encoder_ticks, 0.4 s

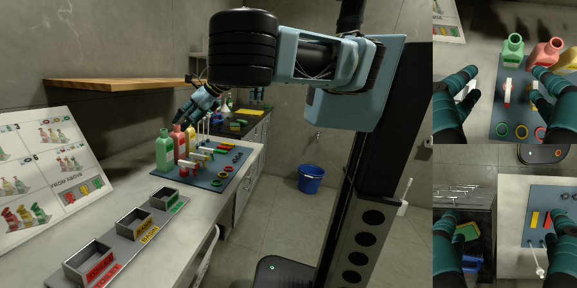R joints 154 90 -138 128 -80 103 129, 350 -349 253, 0 0 -100, 0 100 0, 112, tips 19 -66 131, 19 66 131, -19 66 131, -19 -66 131. L joints 93 55 -94 131 -129 81 -7, 499 161 221, 64 3 -77, 5 -100 0, 68, tips 19 42 131, 19 -42 131, -19 -42 131, -19 42 131. Torso joints 768. Base. Camera 182 737 376, 32 -89 -34, -94 -35 4
3802,3074,479,3501,1137,3218,3512,112,19,-66,131,19,66,131,-19,66,131,-19,-66,131,3103,2674,982,3537,577,2969,1964,68,19,42,131,19,-42,131,-19,-42,131,-19,42,131,768,0,0,2048

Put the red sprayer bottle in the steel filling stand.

3805,3074,482,3510,1141,3220,3522,112,19,-66,131,19,66,131,-19,66,131,-19,-66,131,3104,2686,982,3549,572,2967,1966,68,19,42,131,19,-42,131,-19,-42,131,-19,42,131,768,42,-47,1994
